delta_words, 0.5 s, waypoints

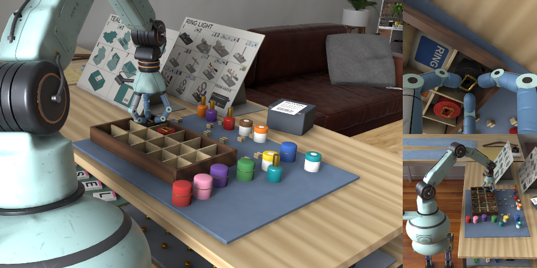R -118 473 1309, 4 100 -1, 71 -2 71, 28, tips 0 -22 132, 19 10 132, -19 11 133. Base. Camera 518, 2 36 93, 100 -6 0

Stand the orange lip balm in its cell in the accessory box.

R up 78 near 1 tipaway 1 tipleft 1 open 1t500500500i500500500m500500500 B500500500
